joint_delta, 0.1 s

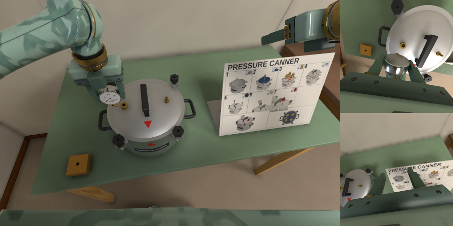R joints 81 70 -59 129 88 -86 -109, 506 -273 398, 71 16 -68, 22 -97 1, 60. L joints 80 41 -71 113 128 -129 -55, 431 174 264, 0 0 -100, 17 -99 0, 61. Torso joints 356. Base. Head 0 56. Camera 131 0 621, 56 0 -83, 0 -100 0

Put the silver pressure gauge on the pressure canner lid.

R500500500501500500500500 L518466495464505497502490 B500500500 E500500
